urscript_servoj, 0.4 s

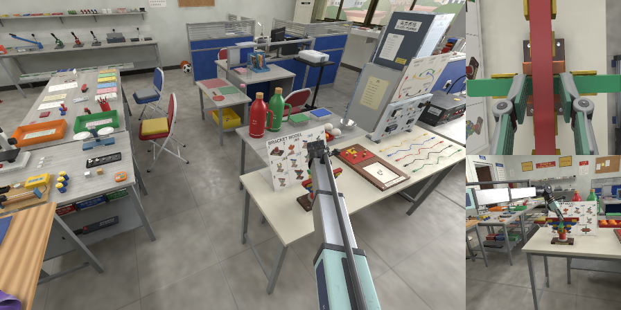R joints -13 89 162 157 -23 -73 -122, 889 105 196, 35 -30 -89, -66 -75 0, 32. Torso joints 704. Base. Camera 33 206 926, 71 32 -63, 42 -91 0
servoj([-0.2254, 1.5499, 0.162, 0.157, -0.3999, -1.2738, -2.1324])
rq_move(169)
set_torso([0.704])
set_base([0.000, 0.000, 0.0000])

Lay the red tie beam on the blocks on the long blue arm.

servoj([-0.2289, 1.6228, 0.152, 0.146, -0.3964, -1.3398, -2.1624])
rq_move(63)
set_base([0.000, 0.000, 0.0001])
